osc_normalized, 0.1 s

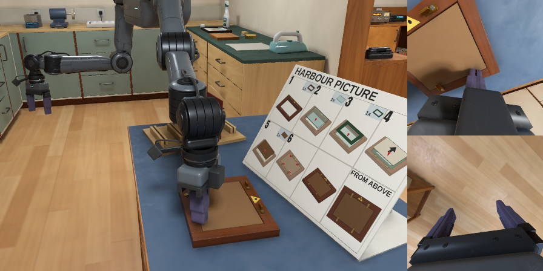R 461 -269 790, 7 9 -99, 57 -82 -3, 94. L 229 873 885, 0 0 -100, 78 63 0, 2. Base. Camera 495 1423 1319, -41 -82 -39, -89 45 0

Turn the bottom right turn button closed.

[0.000, 0.000, 0.000, 0.000, 0.000, 0.000, -1.00, -0.007, -0.010, 0.000, -0.002, 0.003, 0.299, 1.00, 0.000, 0.000, 0.000]
